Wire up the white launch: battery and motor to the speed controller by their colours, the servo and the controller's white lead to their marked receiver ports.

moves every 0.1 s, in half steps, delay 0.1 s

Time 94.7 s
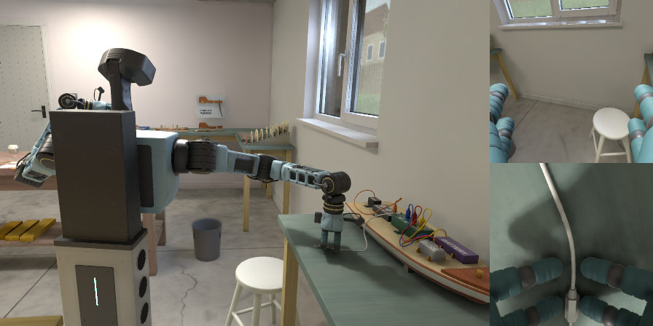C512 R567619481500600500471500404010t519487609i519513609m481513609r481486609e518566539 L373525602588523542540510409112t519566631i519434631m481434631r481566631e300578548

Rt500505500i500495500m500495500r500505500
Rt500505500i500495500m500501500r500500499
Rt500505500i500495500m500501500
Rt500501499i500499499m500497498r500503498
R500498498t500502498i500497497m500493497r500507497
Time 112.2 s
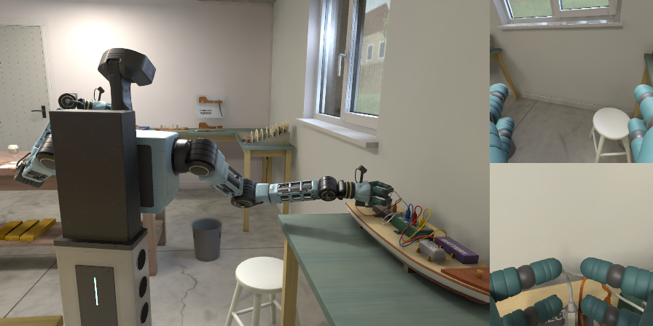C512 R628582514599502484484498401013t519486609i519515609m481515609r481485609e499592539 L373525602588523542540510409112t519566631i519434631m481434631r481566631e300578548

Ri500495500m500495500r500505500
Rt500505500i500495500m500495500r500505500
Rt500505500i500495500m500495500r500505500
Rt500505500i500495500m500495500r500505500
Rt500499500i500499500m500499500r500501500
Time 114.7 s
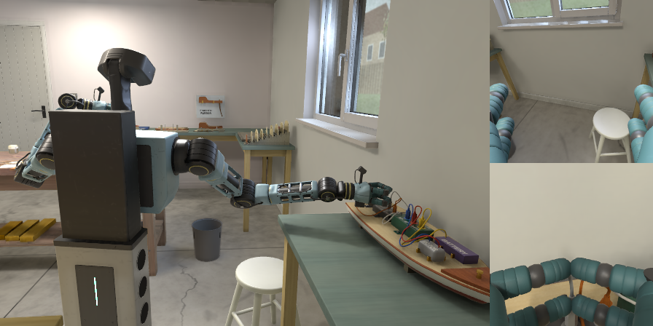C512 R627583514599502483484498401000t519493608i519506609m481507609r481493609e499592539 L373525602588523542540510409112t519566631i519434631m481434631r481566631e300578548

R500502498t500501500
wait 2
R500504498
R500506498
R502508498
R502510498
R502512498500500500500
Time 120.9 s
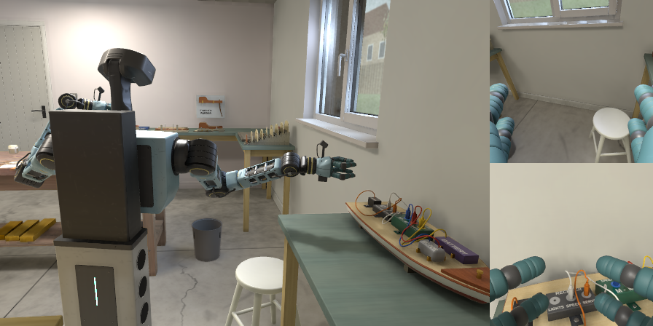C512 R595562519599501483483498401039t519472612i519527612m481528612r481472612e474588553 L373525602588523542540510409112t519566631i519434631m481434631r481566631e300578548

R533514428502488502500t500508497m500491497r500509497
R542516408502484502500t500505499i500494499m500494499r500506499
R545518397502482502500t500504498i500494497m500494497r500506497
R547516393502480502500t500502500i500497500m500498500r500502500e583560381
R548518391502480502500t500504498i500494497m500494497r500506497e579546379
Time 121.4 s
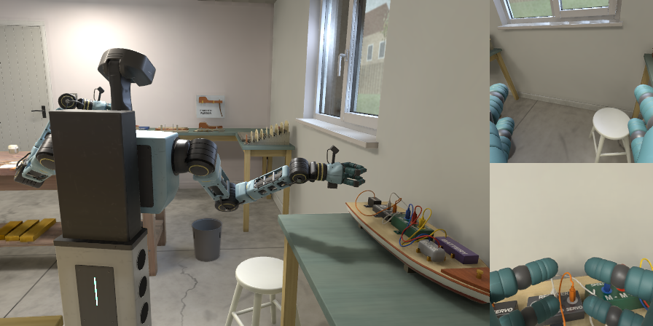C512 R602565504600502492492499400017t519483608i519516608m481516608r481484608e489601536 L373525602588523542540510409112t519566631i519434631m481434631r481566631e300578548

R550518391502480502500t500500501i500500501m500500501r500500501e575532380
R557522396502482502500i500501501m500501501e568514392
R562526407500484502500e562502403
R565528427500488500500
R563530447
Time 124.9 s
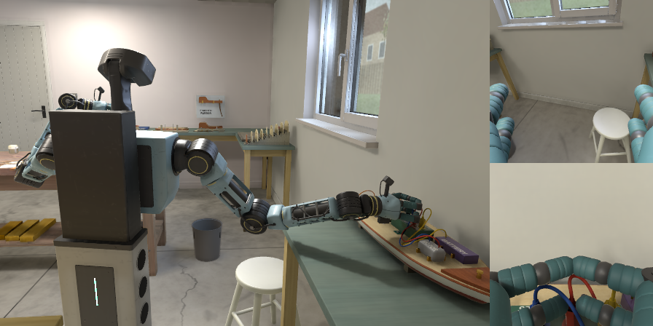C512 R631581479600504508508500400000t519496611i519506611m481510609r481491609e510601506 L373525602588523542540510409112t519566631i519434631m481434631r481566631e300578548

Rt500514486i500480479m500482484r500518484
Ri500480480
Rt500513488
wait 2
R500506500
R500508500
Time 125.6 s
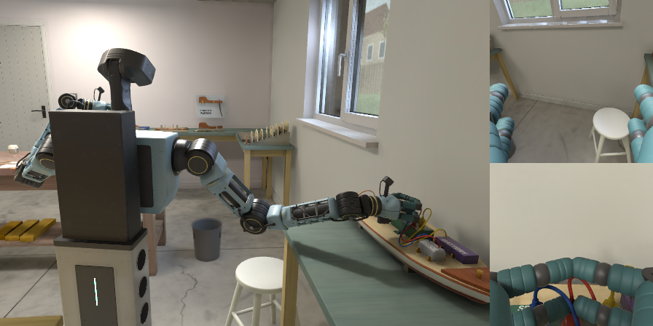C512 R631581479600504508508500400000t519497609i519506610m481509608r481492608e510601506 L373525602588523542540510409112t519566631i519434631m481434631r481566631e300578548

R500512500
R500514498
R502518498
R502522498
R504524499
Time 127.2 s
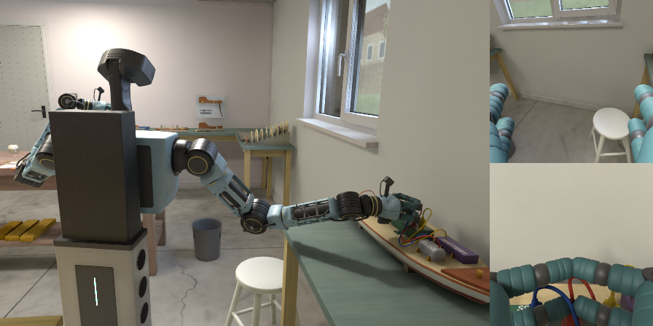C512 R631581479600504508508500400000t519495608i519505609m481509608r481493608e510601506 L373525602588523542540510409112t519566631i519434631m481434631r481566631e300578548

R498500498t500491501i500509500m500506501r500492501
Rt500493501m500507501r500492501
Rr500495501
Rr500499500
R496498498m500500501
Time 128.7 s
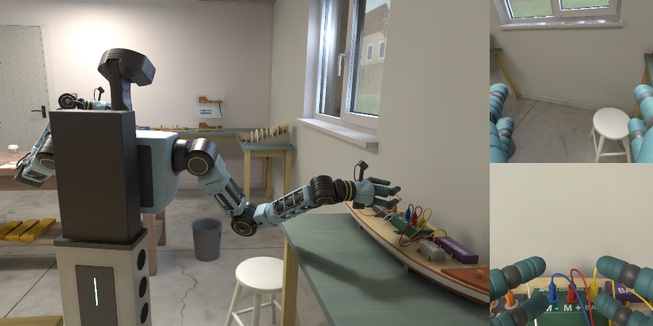C512 R607567477600504508508500400039t519473612i519527612m481527612r481472612e502606512 L373525602588523542540510409112t519566631i519434631m481434631r481566631e300578548

R451464492
R462472495
R476484495
hold
R494496497
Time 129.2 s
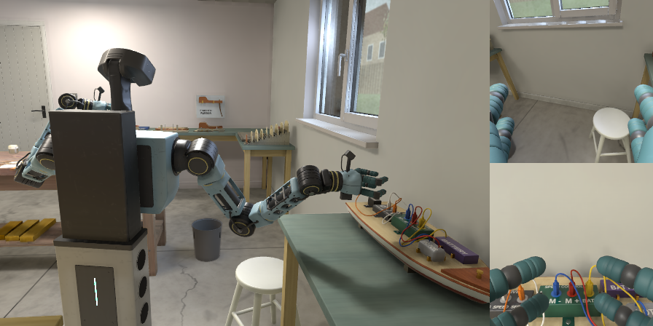C512 R600562476600504508508500400039t519473612i519527612m481528612r481472612e501606512 L373525602588523542540510409112t519566631i519434631m481434631r481566631e300578548

R498498498
hold
hold
hold
hold
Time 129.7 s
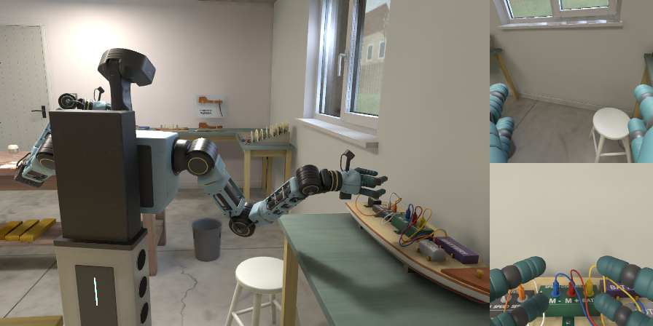C512 R600562476600504508508500400039t519473612i519527612m481528612r481472612e501606512 L373525602588523542540510409112t519566631i519434631m481434631r481566631e300578548

hold
hold
hold
hold
hold
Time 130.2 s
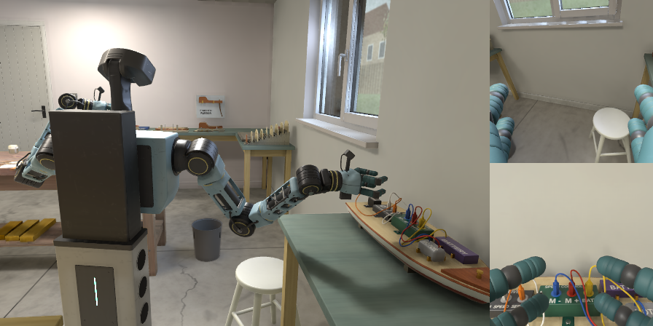C512 R600562476600504508508500400039t519473612i519527612m481528612r481472612e501606512 L373525602588523542540510409112t519566631i519434631m481434631r481566631e300578548

done
